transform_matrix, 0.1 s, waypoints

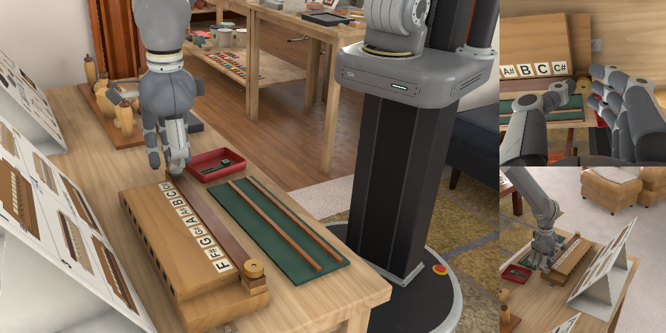R 653 -100 80, 0 0 -100, -41 -91 0, 22, tips 0 -23 176, 30 18 177, 0 23 179, -30 18 177. Camera 1088 528 476, -63 -62 -48, -71 71 1
matrix: 0.913 -0.407 0.001 0.653 -0.407 -0.913 0.003 -0.100 -0.001 -0.003 -1.000 0.080; gripper: 0.022; thumb: 0.000 -0.023 0.176; index: 0.030 0.018 0.177; middle: 0.000 0.023 0.179; ring: -0.030 0.018 0.177

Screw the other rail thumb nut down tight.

matrix: 0.443 -0.897 0.001 0.653 -0.897 -0.443 0.003 -0.099 -0.002 -0.002 -1.000 0.080; gripper: 0.007; thumb: 0.000 -0.011 0.172; index: 0.030 0.013 0.176; middle: 0.000 0.011 0.175; ring: -0.030 0.014 0.176
